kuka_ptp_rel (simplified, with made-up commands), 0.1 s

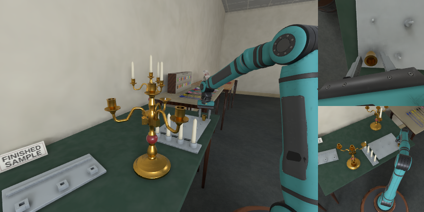R joints 24 11 106 0 63 26, 673 -266 39, 0 0 -100, 77 64 0, 53. Base. Camera 67 605 411, 77 -58 -28, -60 -80 1

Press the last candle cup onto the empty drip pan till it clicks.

; hold
